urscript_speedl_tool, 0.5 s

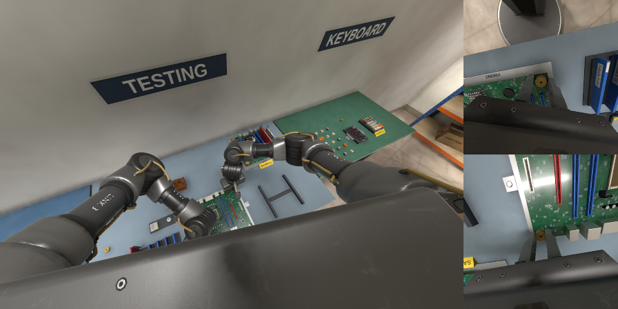R 4 770 292, 0 100 0, -89 0 -46, 19. L -112 772 26, 1 100 0, -100 1 0, 29. Base. Camera 814, 0 84 55, 100 0 0

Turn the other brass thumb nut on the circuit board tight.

speedl(in_tool([0.002, 0.000, 0.000, -0.01, 0.01, -2.11]), a=5) # right
rq_move(175) # right
speedl(in_tool([0.001, 0.000, 0.000, 0.00, 0.00, -2.12]), a=5) # left
rq_move(192) # left
set_base([0.000, 0.000, 0.000])
